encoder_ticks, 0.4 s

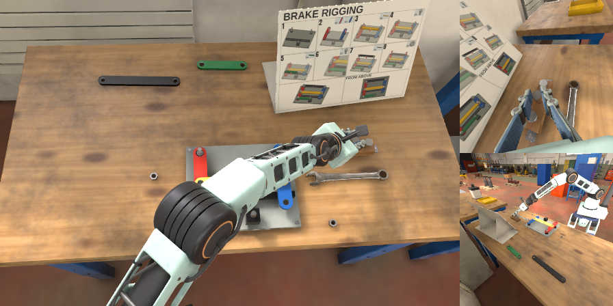R joints 45 60 -17 69 -30 5 -129, 471 -707 933, 27 -72 -64, -94 -35 0, 22. Torso joints 363. Base. Camera 132 -231 1812, 38 -14 -91, -23 -97 5
2556,2725,1855,2835,1709,2108,580,22,363,0,0,2048

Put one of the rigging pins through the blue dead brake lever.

2580,2595,1906,2979,1664,2067,533,0,363,0,0,2048
